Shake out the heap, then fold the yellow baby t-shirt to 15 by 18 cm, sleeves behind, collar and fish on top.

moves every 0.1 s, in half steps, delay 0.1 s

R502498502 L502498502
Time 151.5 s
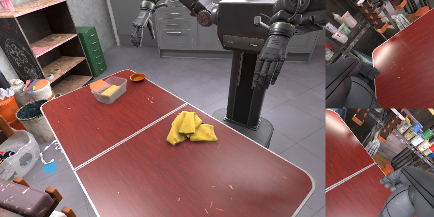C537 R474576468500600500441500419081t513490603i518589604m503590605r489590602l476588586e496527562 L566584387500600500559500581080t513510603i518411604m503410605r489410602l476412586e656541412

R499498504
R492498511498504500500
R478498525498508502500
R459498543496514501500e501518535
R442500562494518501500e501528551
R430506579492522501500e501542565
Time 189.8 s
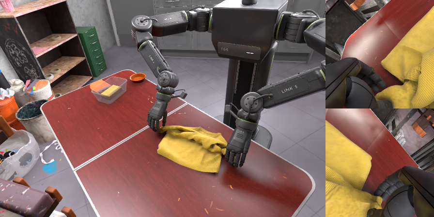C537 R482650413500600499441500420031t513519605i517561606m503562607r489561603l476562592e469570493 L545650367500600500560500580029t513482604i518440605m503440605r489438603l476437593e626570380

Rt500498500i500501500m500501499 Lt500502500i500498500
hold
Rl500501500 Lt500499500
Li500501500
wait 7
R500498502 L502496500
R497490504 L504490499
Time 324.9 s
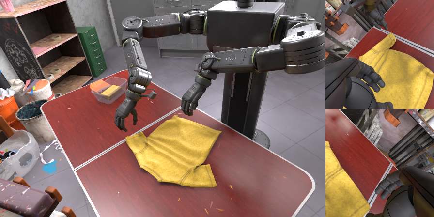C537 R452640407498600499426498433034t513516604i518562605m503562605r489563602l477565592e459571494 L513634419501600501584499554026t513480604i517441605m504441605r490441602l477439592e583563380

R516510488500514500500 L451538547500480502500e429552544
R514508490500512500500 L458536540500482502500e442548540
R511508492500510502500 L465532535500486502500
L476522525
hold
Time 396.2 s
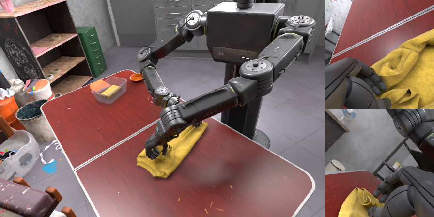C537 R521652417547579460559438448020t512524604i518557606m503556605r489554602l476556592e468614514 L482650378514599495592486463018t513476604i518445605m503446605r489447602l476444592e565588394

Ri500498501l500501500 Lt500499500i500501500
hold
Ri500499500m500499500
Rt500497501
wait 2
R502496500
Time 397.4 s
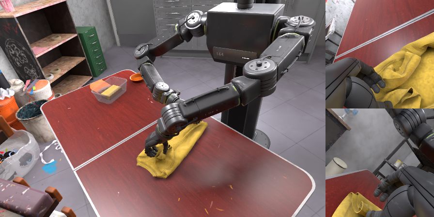C537 R520647417543582463562443446024t512520605i518557605m503556605r490557602l477558592e465609513 L482647378512599496592488463023t513478604i518443605m503443605r489443602l477441592e567587392

R487452508518520513500 L508454499503492508500
R479456507521528511500 L510456497503484508500
R469458508523534511500 L513460496501478506500
R456460508523538509500 L520462491501470506500
R444462508525540510500 L524462487501466504500
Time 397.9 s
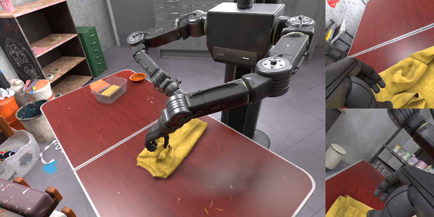C537 R516639419530590468557456430023t513521605i518557605m503556605r490557602l477558592e459593512 L483639378507600498596493472023t513478604i518443605m503443605r489443602l477441592e573584386

R430464506525542510500 L531464482501464504500
R421466505525542512500e496450526 L538464477501464504500
R407470503525544512500 L544466472499464504500
R396472503527544512500 L551468469499464506500e559458470
R389478502527542512500 L556472466499464506500e561460472
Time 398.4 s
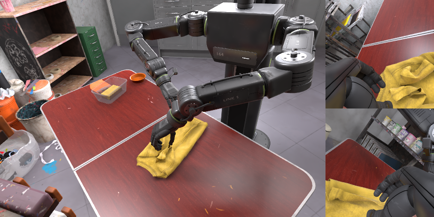C537 R501633420517596477537472411023t513521605i518557605m503556605r490557602l477558592e458581517 L489633373505600499600495495023t513478604i518443605m503443605r489443602l477441592e582577379

R383480501525540512500 L558476462501464504500e560464476
R379484501523538511500 L560480460501466504500e562472479
R377486500523536511500 L560484460501468504500e555474482
R378490502521534511500 L560488462501472504500
R385492501519530509500 L558490464500474502500
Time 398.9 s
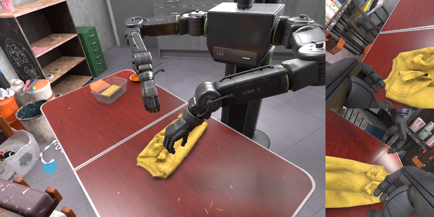C537 R477630421506599490514489402023t513521605i518557605m503556605r490557602l477558592e458576520 L500629366501600500598499518023t513478604i518443605m503443605r489443602l477441592e594570374

R395494501517526509500 L554492465500476502500
R407496501515522508500 L545496470500480502500
R435496501509516505500 L533498481
R465498501 L520498489
hold
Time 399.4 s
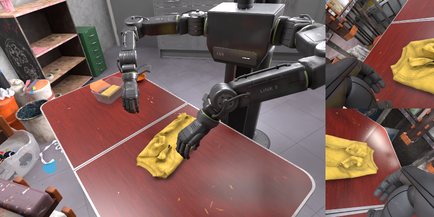C537 R459629421501600499499499400023t513521605i518557605m503556605r490557602l477558592e458574519 L508628360499600500595500531023t513478604i518443605m503443605r489443602l477441592e604567372

hold
hold
hold
R507500481500502500500t500499499i500502500m500502500r500502500l500502500 L492502503500498500500t500502500i500499500m500498500r500498500l500498500
R512500459500504500500 L479504503500496500500
R515502436502506500500t500499500 L467510505500494500500
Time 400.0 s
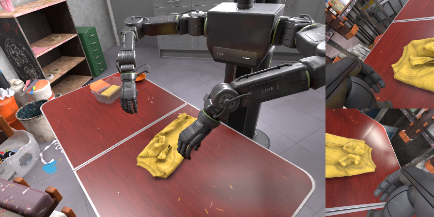C537 R458629420500600500497500400024t513521604i518558605m503557605r490558602l477559592e458574518 L508628360500600500595500532024t513479604i518442605m503442605r489442602l477440592e604567372

R518504420500510502500 L461514504500492500500
R521506410500510502500 L457520506500490500500
R524508404500512502500e507500398 L454524508500490500500
R524512404500514502500e511502398 L454528508500488500500
R524518406500514502500e517504399 L455530506500488502500
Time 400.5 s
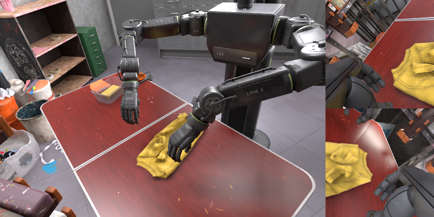C537 R461630405500600501491501400026t512520605i518559605m503558605r490559602l477560592e457575503 L500631360500600501593500537026t513480604i518442605m503441605r489441602l477439592e596569374

R523524414498514502500e518508406 L457534506500488502500
R520528420498514500500 L461536504498488502500
R518530430498514502500 L465538505498488500500
R517534440498514502500 L471540504498488500500
R515542452500514502500 L475540502500490500500
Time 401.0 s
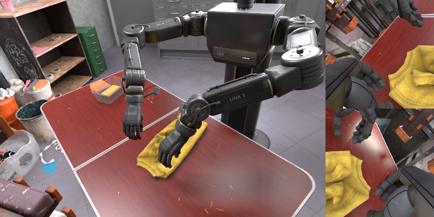C537 R464636389500600501482501402026t512520605i518559605m503558605r490559602l477560592e461576486 L492638361500600500590500544026t513480604i518442605m503441605r489441602l477439592e586574377

R512550461500514500500 L481540503500490500500e463522519
R510554471500514500500 L485538504500492500500
R507552479500512500500 L490534503
R506538487 L494522501500496500500
hold
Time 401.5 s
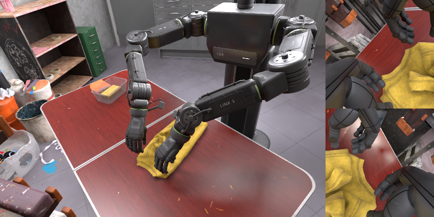C537 R466645382500600501474501404026t512520605i518559605m503558605r490559602l477560592e464581477 L488646362501600501587499549026t513480604i518442605m503441605r489441602l477439592e580578380

hold
hold
hold
R502506502 L504506501
R502512502500502500500 L504512501
R501520504502502500500 L504520501
